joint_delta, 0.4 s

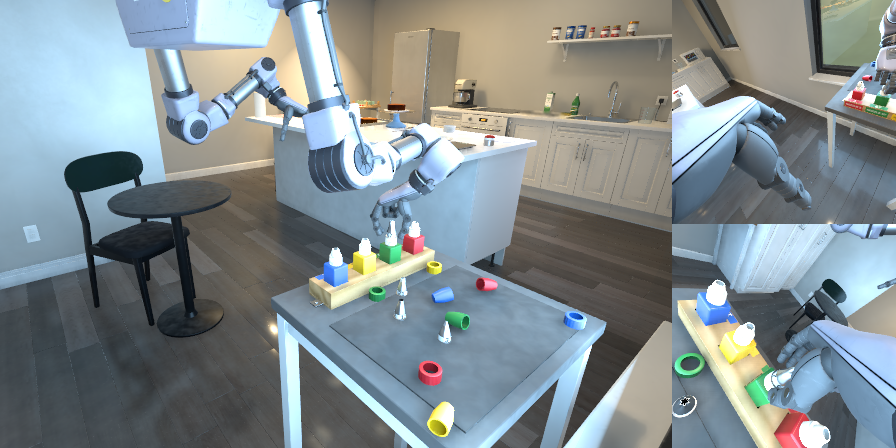R joints -5 16 101 54 -99 -95, 320 -253 970, 1 3 -100, -22 98 3, 39, tips 15 20 124, 23 74 126, 5 74 125, -11 40 65, -27 38 59. L joints 9 12 114 48 -95 -16, 460 194 1146, -18 -26 -95, -77 64 -3, 96, tips 15 12 123, 26 -105 124, 5 -106 125, -16 -106 122, -40 -102 103. Torso joints 713. Base. Camera -470 -720 1347, 72 59 -37, 63 -77 1

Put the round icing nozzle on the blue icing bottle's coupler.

R483533568540482551501t500500500i500500500m500500500r500500500l500500500 B500500500
